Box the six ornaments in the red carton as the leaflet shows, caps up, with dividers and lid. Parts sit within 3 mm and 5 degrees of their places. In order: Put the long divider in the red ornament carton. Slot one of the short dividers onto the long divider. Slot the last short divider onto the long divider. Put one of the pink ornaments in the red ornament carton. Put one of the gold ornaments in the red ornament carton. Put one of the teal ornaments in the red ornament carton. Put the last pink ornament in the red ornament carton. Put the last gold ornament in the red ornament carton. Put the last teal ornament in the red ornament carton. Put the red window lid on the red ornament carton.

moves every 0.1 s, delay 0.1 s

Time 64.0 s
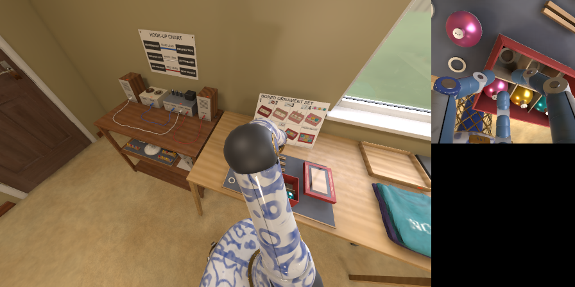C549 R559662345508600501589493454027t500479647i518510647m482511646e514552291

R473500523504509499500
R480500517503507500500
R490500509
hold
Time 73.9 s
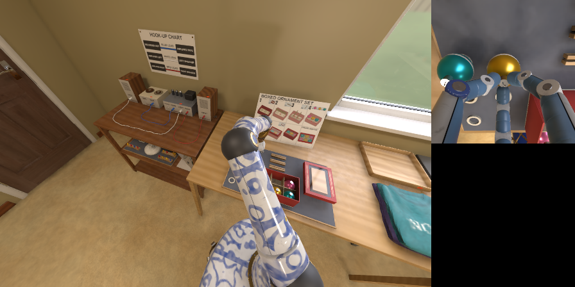C549 R553671375499600501562501422011t500487647i513507647m490506648e516573311

R500499500t500509496i488494494m509495494
R500493500
R500484500t500508496
R500471500i490493494
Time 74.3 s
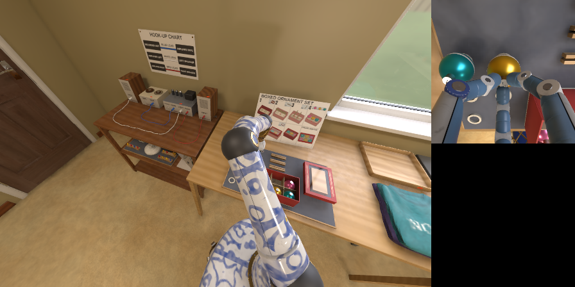C549 R553669374499600501562501422008t500488647i512507647m491505646e516572311

R501461499
R507459492
R514462483t500509495i488492493m510494494e502479484
R521477472t500510495i486492492m511494493e503480484
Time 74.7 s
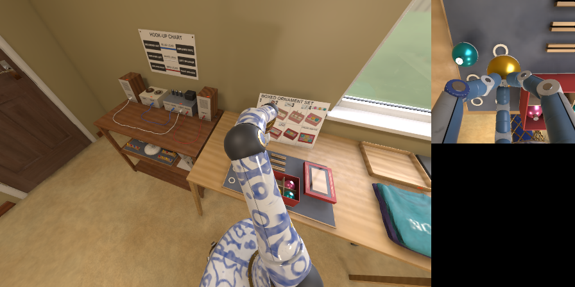C549 R555653372500600501563501422008t500488646i512507646m491505646e517564306

R527492463t500511495i486491492m512493493
R531500460499500499500
R532502459
R530503460
